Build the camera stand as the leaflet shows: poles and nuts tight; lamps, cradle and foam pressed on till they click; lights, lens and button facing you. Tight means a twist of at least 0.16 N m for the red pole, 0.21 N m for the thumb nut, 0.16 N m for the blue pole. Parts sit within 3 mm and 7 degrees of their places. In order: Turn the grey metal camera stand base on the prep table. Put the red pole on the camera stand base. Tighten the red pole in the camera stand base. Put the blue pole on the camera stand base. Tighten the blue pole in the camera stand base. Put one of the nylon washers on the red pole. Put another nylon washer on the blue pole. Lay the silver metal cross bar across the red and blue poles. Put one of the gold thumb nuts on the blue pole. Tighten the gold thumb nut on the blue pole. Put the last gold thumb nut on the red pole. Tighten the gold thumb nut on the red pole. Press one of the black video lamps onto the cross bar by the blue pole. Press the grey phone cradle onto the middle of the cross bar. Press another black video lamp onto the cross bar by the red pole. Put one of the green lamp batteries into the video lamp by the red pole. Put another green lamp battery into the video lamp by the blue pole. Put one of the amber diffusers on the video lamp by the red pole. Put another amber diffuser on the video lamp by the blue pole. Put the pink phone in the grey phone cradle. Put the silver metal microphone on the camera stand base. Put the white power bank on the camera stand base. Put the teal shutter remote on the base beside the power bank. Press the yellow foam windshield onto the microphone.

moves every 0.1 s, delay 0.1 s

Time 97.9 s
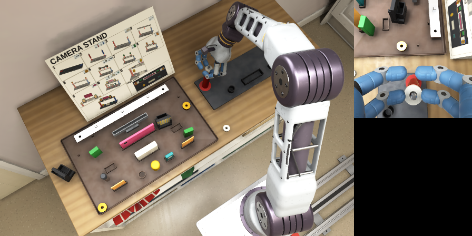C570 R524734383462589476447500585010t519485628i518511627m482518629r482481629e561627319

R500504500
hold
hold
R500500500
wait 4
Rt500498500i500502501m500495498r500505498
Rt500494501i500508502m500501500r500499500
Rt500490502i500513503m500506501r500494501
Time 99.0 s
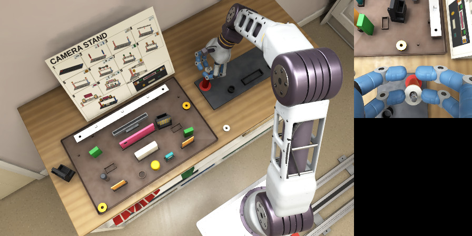C570 R524735383462589476447500585014t519483628i518513628m482519629r482481629e561628319

Rt500491502i500513503m500507501r500493501
Rm500506501r500494501
Ri500504501r500497501
Rm500501500
hold
hold
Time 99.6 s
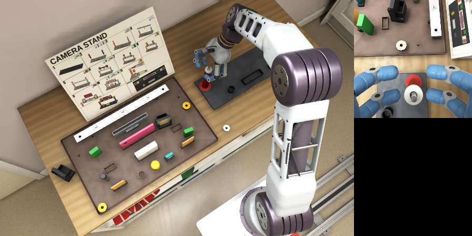C570 R524735383462589476447500585035t519474630i518525631m482526630r482474631e561628319

hold
R500491499
R501481497
R506473486502500497500
R512475473504500494500
R515484463506500491500
R517500460506500489500
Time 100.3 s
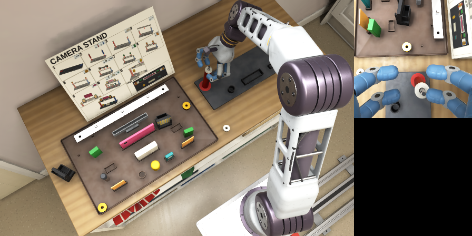C570 R527725375467592480447499585035t519474630i518525631m482526630r482474631e563619305

R519520455507499487500
R521537451508499486500
R520548450508500486500
R520551452508500486500
R519551456507499488500
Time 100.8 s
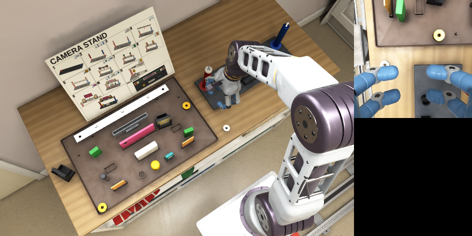C570 R538741352489599493447500585035t519474630i518525631m482526630r482474631e563613291

R517548461506499491500
R512539473503500494500
R507528485
R502516494
hold
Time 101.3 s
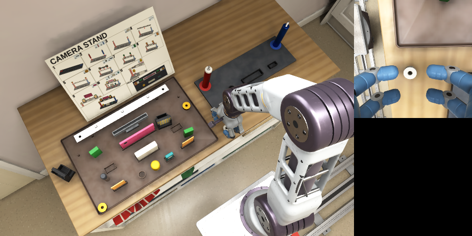C570 R544761338500600500446500584035t519474630i518525631m482526630r482474631e559615296

R500500500
hold
hold
hold
R508505504
R515511508
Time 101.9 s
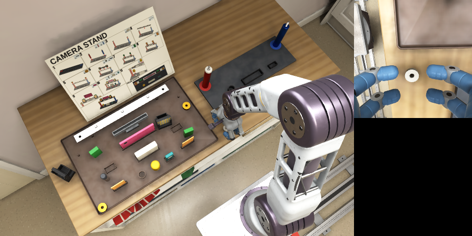C570 R544762338500600500446500584035t519474630i518525631m482526630r482474631e559616297

R519519510
R517524509
R511525505
R504521502
R500512500
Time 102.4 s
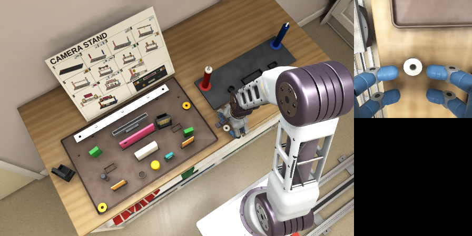C570 R552772341500600499446501584035t519474630i518525631m482526630r482474631e559622310

R500505500
hold
hold
Rt500504501i500497501m500497501r500503501
Rt500508500i500493500m500494500r500507500
Rt500510500i500490500m500490500r500510500
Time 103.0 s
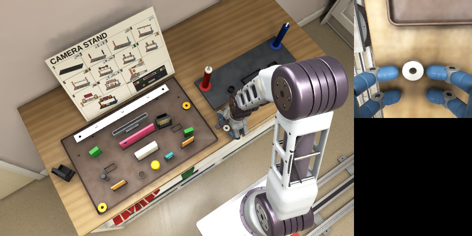C570 R552774342500600500446500584032t519476631i518524630m482524630r482476630e559622311

Rt500501500i500498500m500498500r500502500
Rt500499499i500498499m500498499r500501499
Rt500500498i500495497m500497497r500503497
Rt500503498i500494497m500495497r500505497
Rt500503499
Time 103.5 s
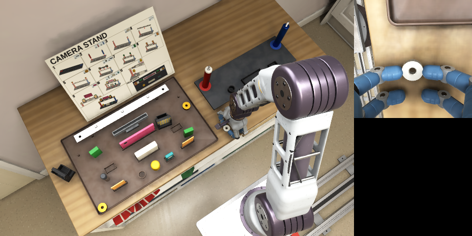C570 R552774342500600500446500584023t519480629i518519629m482517628r482483628e559623311

R500495501t500505499i500493498m500495499r500505499
R501487502t500506499
R507479511i500492498m500497500r500503500
R516474524t500506498i500491497m500497500r500503500
R524470538t500506498
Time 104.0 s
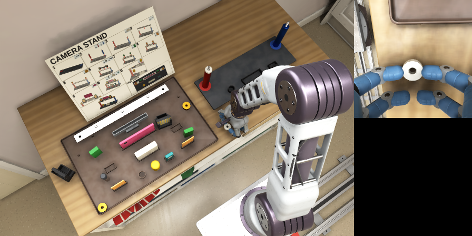C570 R554768344500600500446500584021t519481630i518519630m482512627r482489627e563619306

R530467547
R533466553
R535467554
R535469554
R536469555501500500500
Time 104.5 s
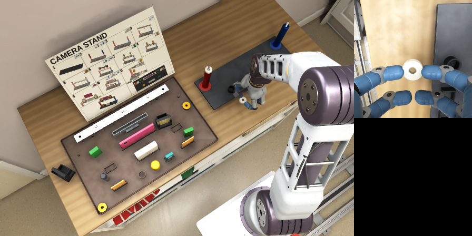C570 R570751369500600499446500584021t519481631i518519630m482510627r482490627e572619307

R536470556
R536471556
R536472556
R536472556
R536473556
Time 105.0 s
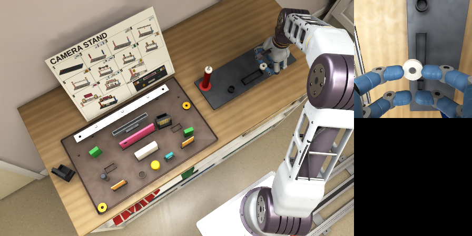C570 R589736398500600500446500584021t519481631i518519630m482510627r482490627e580627319

R537474557
R537477557
R537482557
R535489554
R531497550
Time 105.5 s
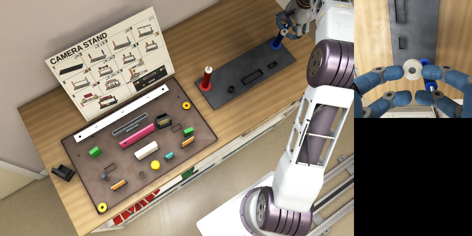C570 R608724426500600500447500585021t519481631i518519630m482510627r482490627e590646338

R525505540
R516513526
R507514513
R502509505
hold
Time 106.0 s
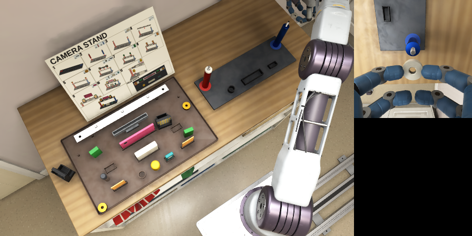C570 R617728441500600500447500585021t519481631i518519630m482510627r482490627e594664349

hold
hold
R496501497499500499500
R492501494498500498500
R489501493498500498500
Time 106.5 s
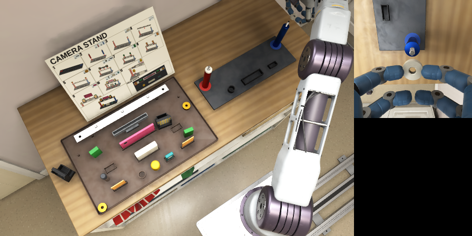C570 R616728440501600499447502585021t519481631i518519630m482510627r482490627e593663349

R490501493498500498500
R494501496
hold
hold
hold
hold
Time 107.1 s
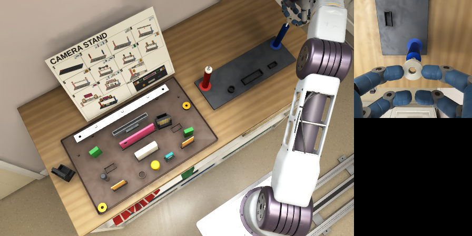C570 R613729438503600497447504585021t519481631i518519630m482510627r482490627e591660348

R500502500
R500505500
R500506500
R500506500
R500506500
R500506500
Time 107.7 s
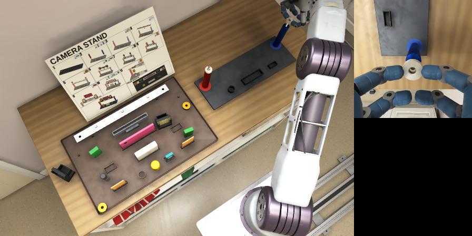C570 R613731438503600497447504585021t519481631i518519630m482510627r482490627e591661348

R500506500
R500506500
R500506500
R500505500
R500506500
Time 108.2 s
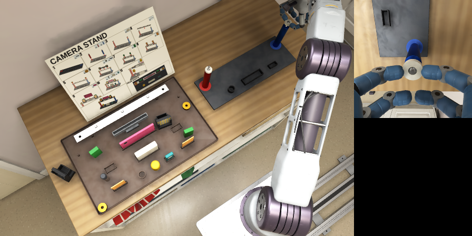C570 R613734438503600497447504585021t519481631i518519630m482510627r482490627e591661348

R500506500
R500506500
R500505500
R500506500
R500505500
